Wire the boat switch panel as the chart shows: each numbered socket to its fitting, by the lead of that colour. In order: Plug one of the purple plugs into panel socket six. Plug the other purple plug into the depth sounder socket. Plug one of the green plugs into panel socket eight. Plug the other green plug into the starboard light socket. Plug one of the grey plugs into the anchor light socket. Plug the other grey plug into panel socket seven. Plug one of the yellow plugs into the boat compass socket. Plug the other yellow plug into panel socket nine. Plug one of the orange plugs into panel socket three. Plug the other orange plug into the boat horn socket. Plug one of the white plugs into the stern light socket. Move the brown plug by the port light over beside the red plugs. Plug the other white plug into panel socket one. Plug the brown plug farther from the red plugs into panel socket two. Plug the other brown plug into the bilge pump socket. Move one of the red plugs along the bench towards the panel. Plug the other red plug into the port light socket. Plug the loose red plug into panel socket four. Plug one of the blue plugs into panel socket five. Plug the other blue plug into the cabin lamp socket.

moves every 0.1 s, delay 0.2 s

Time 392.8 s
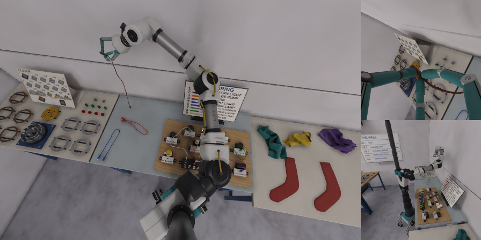C562 R401630419423557527554582481009t500484700i507503699m492503699e530627365

hold
hold
hold
hold
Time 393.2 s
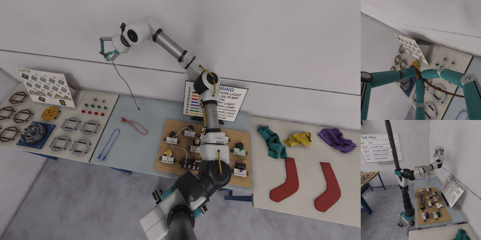C562 R401630419423557527554582481009t500484700i507503699m492503699e530627365

hold
R499499495500499499500
R499499492
R499500487500498499500
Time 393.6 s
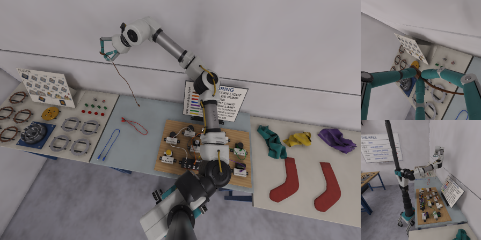C562 R401630419423557527554582481009t500484700i507503699m492503699e530627365

R499500483500497499500
R499501479500496498500
R498501476499496498500
R497502471499495497500
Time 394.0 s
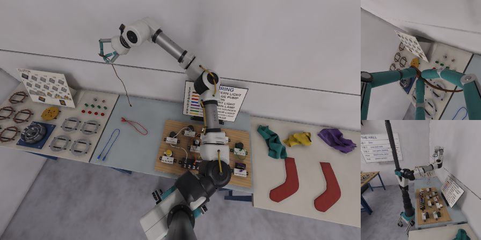C562 R401630415423558525555581482009t500484700i507503699m492503699e531627365

R497502467499494497500
R497503462499493497500
R497504458499493496500
R497504454499492496500
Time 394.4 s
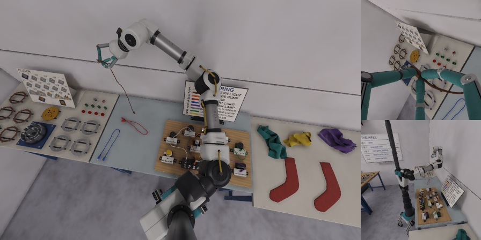C562 R401631406423561520559579485009t500484700i507503699m492503699e532627365

R496504450499491495500e501497499
R496505446499490495500e501496499
R495506443499489495500
R497508443499489494500
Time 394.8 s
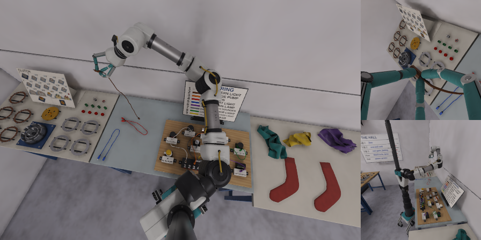C562 R400633392424564514563577489009t500484700i507503699m492503699e532626365

R498510444499489493500
R501513448500489492500
R503517451500489492500
R506520455500489491500
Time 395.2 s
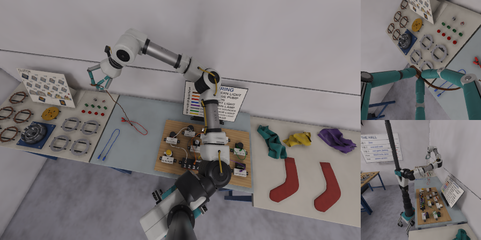C562 R399637371428570503570572497009t500484700i507503699m492503699e531624365

R508523458500489490500
R510525462501489489500
R512528464501489488500
R514529468501489488500
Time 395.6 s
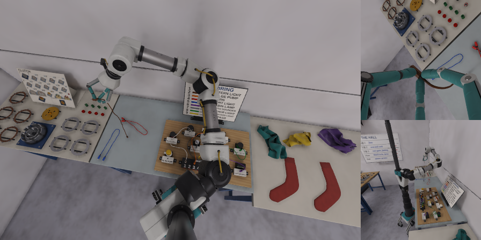C562 R401644357435576496576565506009t500484700i507503699m492503699e529624365

R515530472501490489500
R515529477502491489500
R515529481502492490500
R515528485503492490500e500504501
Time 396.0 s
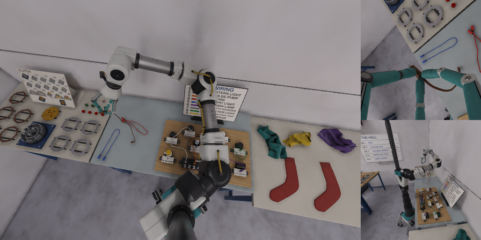C562 R407656345448585489583553518009t500484700i507503699m492503699e527625365

R515528488502493491500e501504501
R514525491502494491500
R513522492502495492500
R511518493502496493500
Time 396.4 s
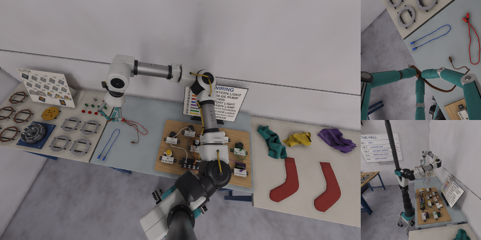C562 R413666341459590487586543527009t500484700i507503699m492503699e526627365

R509515494502496495500
R507511495502497496500
R505508496
R503505497501499498500
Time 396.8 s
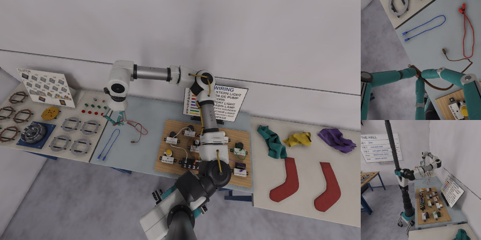C562 R417672339466593487588537531009t500484700i507503699m492503699e526627365

hold
R500500498
hold
hold
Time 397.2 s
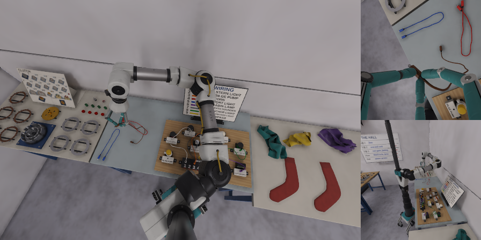C562 R419675339468594488588534533009t500484700i507503699m492503699e526628366

hold
hold
hold
hold
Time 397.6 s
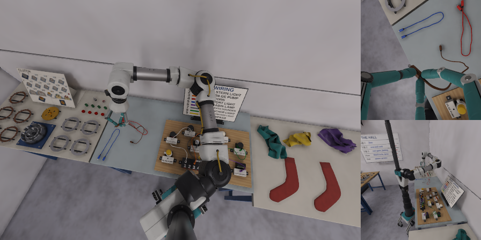C562 R419675339468594488588534533009t500484700i507503699m492503699e526628366

hold
hold
hold
hold
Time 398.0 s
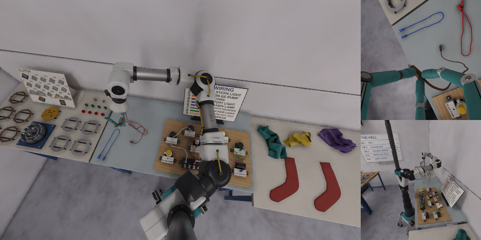C562 R419675339468594488588534533009t500484700i507503699m492503699e526628366

hold
hold
hold
hold
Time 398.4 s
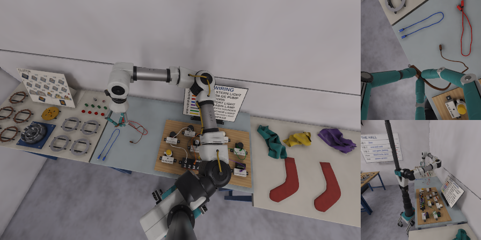C562 R419675339468594488588534533009t500484700i507503699m492503699e526628366

hold
hold
hold
hold
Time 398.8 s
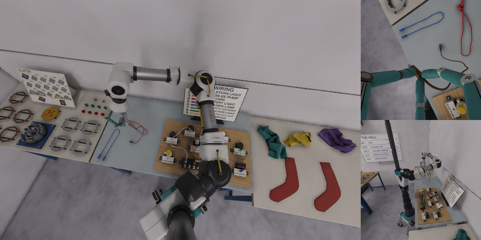C562 R419675339468594488588534533009t500484700i507503699m492503699e526628366

hold
hold
hold
hold
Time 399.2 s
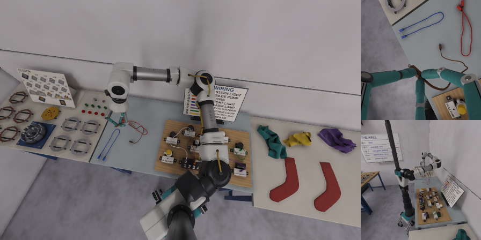C562 R419675339468594488588534533009t500484700i507503699m492503699e526628366

hold
hold
hold
hold
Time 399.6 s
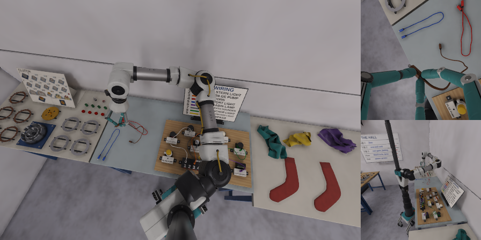C562 R419675339468594488588534533009t500484700i507503699m492503699e526628366

hold
hold
hold
hold
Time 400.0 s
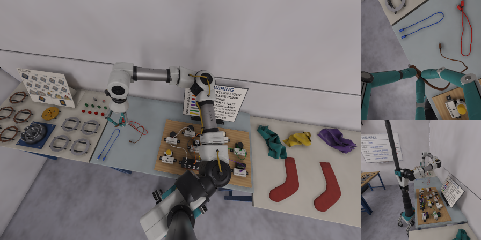C562 R419675339468594488588534533009t500484700i507503699m492503699e526628366

hold
B494497500
B484491500
B471484500
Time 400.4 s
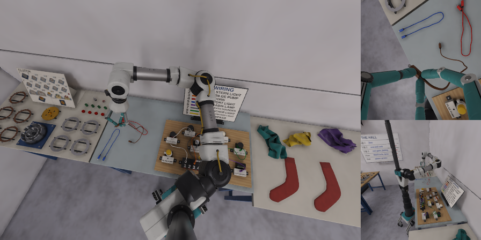C562 R419675339468594488588534533009t500484700i507503699m492503699e526628366

B461478500
B452473500
B447469499
B443468499
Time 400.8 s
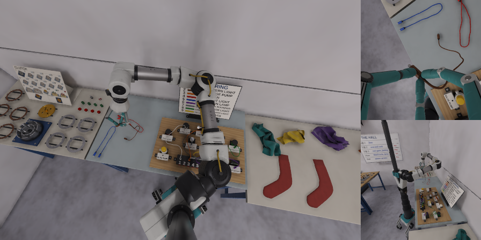C562 R421675339469594488588534533009t500484700i507503699m492503699e526628368

B443468499
B445470500
B450473500
B457477500
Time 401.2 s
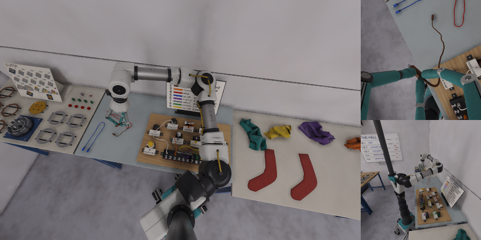C562 R420674339468594488588534533009t500484700i507503699m492503699e523628367

B467482499
B479489499
B491495500
hold
